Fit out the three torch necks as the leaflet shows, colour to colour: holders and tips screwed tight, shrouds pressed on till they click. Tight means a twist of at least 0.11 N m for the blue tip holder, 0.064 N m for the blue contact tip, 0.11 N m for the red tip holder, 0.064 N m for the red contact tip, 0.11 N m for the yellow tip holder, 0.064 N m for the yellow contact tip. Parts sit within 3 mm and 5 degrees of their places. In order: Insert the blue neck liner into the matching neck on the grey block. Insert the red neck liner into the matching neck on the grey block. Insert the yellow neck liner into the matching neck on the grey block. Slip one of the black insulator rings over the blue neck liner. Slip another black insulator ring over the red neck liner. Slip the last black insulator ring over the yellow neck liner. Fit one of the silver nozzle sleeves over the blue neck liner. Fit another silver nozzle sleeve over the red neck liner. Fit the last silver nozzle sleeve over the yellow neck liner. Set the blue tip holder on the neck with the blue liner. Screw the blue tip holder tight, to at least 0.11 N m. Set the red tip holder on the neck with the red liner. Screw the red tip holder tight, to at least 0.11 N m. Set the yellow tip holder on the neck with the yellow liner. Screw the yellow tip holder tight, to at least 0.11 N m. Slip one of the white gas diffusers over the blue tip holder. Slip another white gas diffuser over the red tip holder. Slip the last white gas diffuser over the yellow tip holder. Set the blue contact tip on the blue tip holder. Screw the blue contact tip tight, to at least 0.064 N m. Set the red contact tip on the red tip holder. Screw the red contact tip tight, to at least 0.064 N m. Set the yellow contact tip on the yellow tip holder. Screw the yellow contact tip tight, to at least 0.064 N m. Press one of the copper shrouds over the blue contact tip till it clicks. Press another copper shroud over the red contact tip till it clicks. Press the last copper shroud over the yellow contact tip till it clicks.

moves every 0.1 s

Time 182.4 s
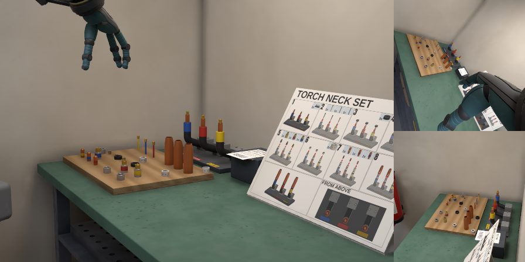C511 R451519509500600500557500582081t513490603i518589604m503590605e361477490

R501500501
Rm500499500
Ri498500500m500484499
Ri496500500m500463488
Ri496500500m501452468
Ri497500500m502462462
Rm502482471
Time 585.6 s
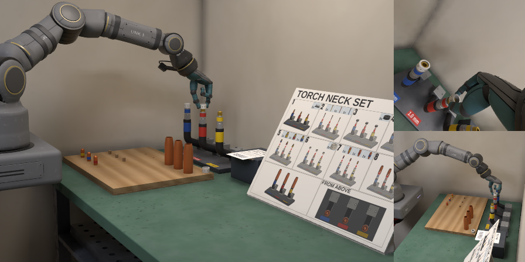C511 R503558651508599493584497553008t514525604i513553606m506538552e411498600

R500505499
R500506499
R500505500e499504503
R500503500e499504504
hold
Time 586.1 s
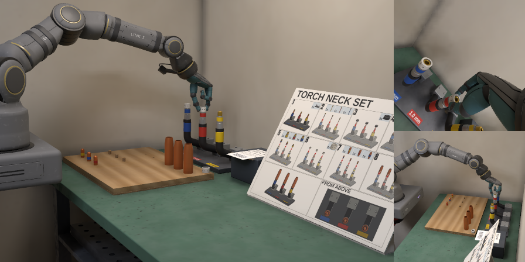C511 R503560651508599493585497553008t514525604i513553606m506538552e411499601

hold
R501501499
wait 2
R500500499t501505499i501494499
R500499499t499500500i500500501
Rt500499500i500501500
R501497499t500498500i500501499
R501491499t500498500i500502499
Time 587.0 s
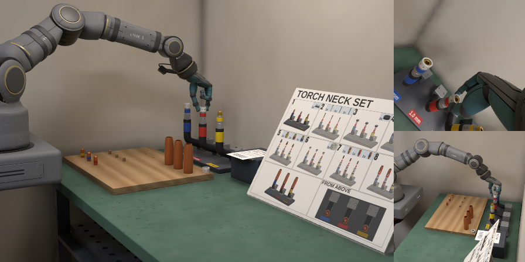C511 R502560651508599493584497553010t513523604i513554606m506538552e411499601

R501481499500499501500t500497500i500503500
R501467498500496501500t500491500i500510500m500499504
R501455495501492502500t500492500m500498506
R501445487502488502500t499494500m500499507
R501443476502484503500i499502499m500499506
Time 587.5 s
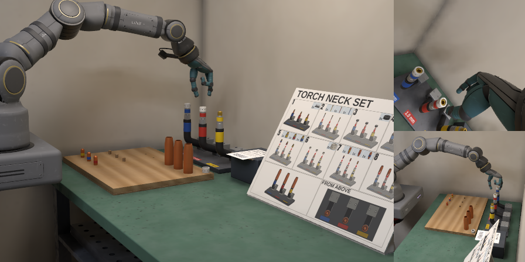C511 R503546650507600494580498560022t513515604i513564606m506536557e412494596

R502453463502482503500m499500504
R503469452502481504500m499500503
R504493444502481504500
R503512441502481504500
R503530444502482504500e512492474
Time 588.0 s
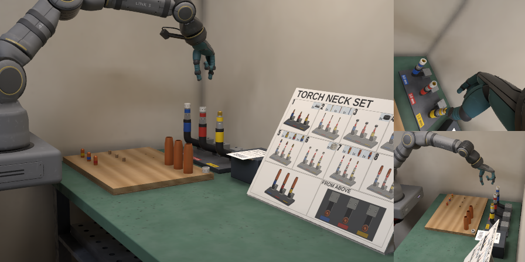C511 R504535631503600498561499579023t513514604i512564605m505536562e415482581

R503541449502484504500
R503550456501488503500
R502555461
R501558467
R501561472
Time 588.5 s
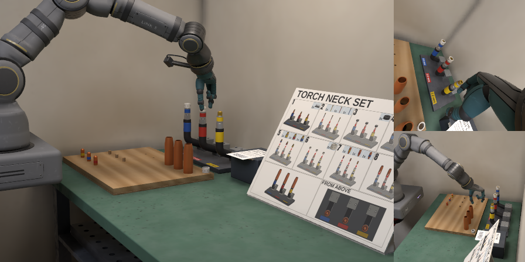C511 R504553613500600500548500588023t513514604i512564605m505536562e422483574

R501563478
R501564482
R500563487e522523500
R500560491e521525501
R500549495e518523502
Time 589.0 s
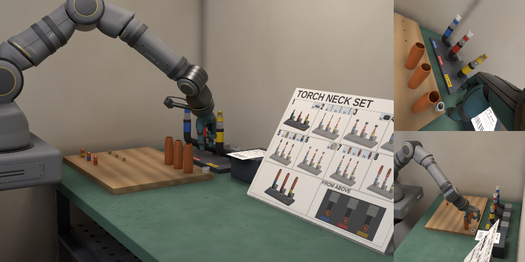C511 R505580605500600500548500588023t513514604i512564605m505536562e430492573

R500536498
R500520499
hold
hold
hold
R499503499t500503500i500498500
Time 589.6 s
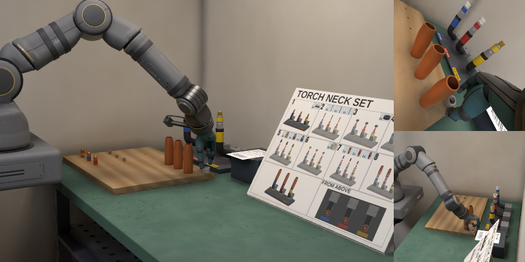C511 R504592604500600500548500588023t513514604i512564605m505536562e434496573

R498507499t500505500i500496500
R497509498
R498509499t500504500i500496500
R499506499t500504500i500496500
R500504500t500504500i500496500
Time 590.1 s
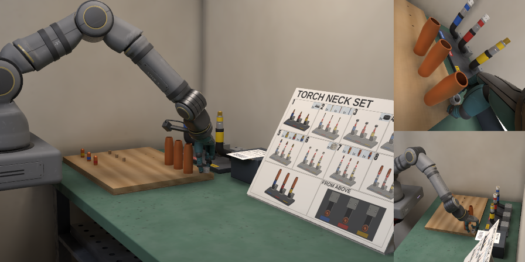C511 R504595604500600500548500588016t513519604i513560605m505536562e435497573

R500502500t500504500i500496500
Rt500504500i500496500
Rt500504500i500496500
Rt500504500i500496500
Rt500504500i500496500
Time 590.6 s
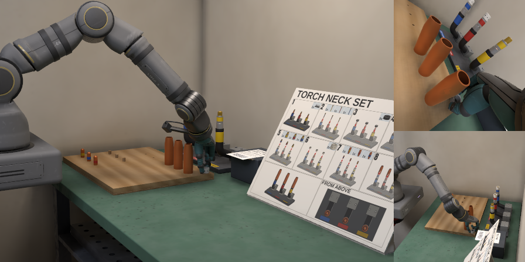C511 R504596604500600500548500588009t513524605i513555605m505536562e435498573

Rt500501500i500499500
Rt500505499i501495499m500500499
Rt500509497i501491497m501500497
Rt501510497i502489497
R500499499t501511497i501489497m500500497
R500491499m500500497
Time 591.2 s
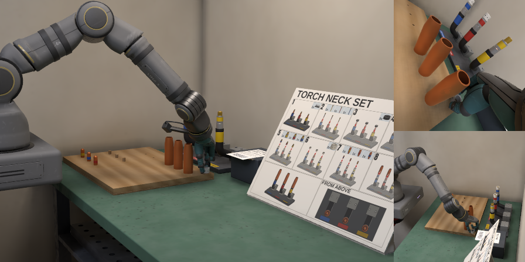C511 R504596604500600500548500588006t513526604i513553605m505536559e435498573

R500482500
R502466503m500500497
R503454507
R506443513
R508439518m500500498
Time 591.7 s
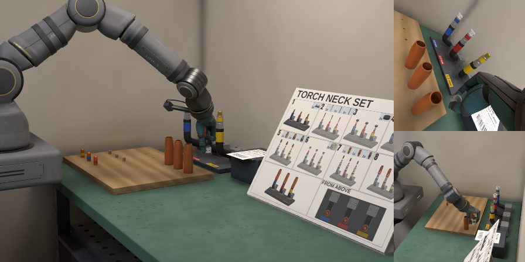C511 R504582606500600500548500588006t513526604i513553605m505536556e430491573

R510439523
R511440527
R513442530
R514444533m500501499e498506513
R515451536e504514514
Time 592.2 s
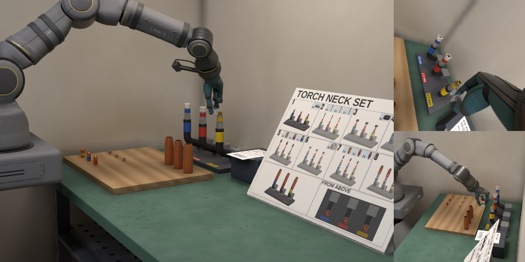C511 R510554619500600500548500588006t513526604i513553605m505537554e426489577

R515461537e510521514
R513481532
R511501525
R507517515
R504523507
